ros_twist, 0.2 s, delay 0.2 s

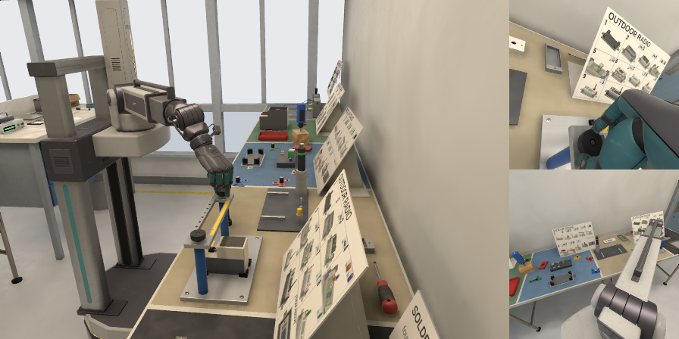R 530 -504 168, 0 2 -100, 80 -60 -1, 9, tips 14 26 122, 15 67 123, 6 33 79, -8 30 72, -16 31 63. Base. Camera 771 -1476 587, -14 93 -34, 99 14 -3

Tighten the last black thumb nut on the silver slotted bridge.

twist: {linear: {x: -0.001, y: -0.005, z: 0.000}, angular: {x: -0.02, y: -0.01, z: -2.08}}
gripper: {position: 0.000}
thumb: {thumb_x: 0.000, thumb_y: -0.006, thumb_z: 0.004}
index: {index_x: 0.003, index_y: -0.006, index_z: 0.000}
middle: {middle_x: 0.000, middle_y: -0.002, middle_z: -0.012}
ring: {ring_x: 0.001, ring_y: -0.004, ring_z: -0.011}
little: {little_x: 0.000, little_y: 0.000, little_z: 0.000}
cmd_vel: {linear: {x: 0.000, y: 0.000}, angular: {z: 0.00}}
